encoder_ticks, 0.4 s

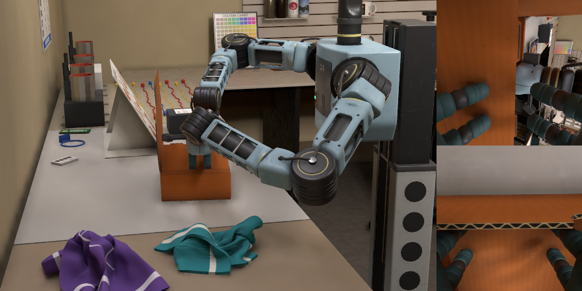R joints 97 33 -111 109 90 -71 -15, 415 -91 16, 0 0 -100, 0 100 0, 87, tips 19 -51 131, 19 52 131, -19 52 131, -19 -51 131. L joints 39 46 -42 110 -74 62 -51, 442 33 136, 0 -89 -46, 0 -46 89, 36, tips 19 26 111, 19 -26 110, -19 -26 111, -19 26 111. Torso joints 647. Base. Camera 458 1659 575, -4 -96 -26, -100 4 -2
3147,2422,781,3288,3068,1235,1876,87,19,-51,131,19,52,131,-19,52,131,-19,-51,131,2487,2570,1573,3295,1208,2748,1464,36,19,26,111,19,-26,110,-19,-26,111,-19,26,111,647,0,0,2048

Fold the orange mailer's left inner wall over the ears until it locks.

3137,2419,773,3283,3056,1246,1878,86,19,-49,131,19,53,132,-19,50,132,-19,-49,132,2414,2588,1598,3260,1258,2740,1355,36,19,26,111,19,-26,111,-19,-26,111,-19,26,111,646,0,0,2048
